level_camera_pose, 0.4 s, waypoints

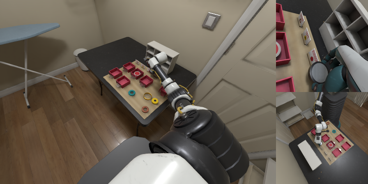R 160 574 691, -1 100 0, 2 0 100, 34, tips 15 14 125, 15 80 125, 6 45 62, -10 43 56, -22 42 51. Base. Head -40 49. Camera 1387, 4 79 61, 100 -5 0
R540644423499600500502500600034t500500500i500500500m500500500r500500500l500500500 B500500500 E500500

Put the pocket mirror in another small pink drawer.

R548643424500600500549500587019t500512499i501488499m500499501l501499501
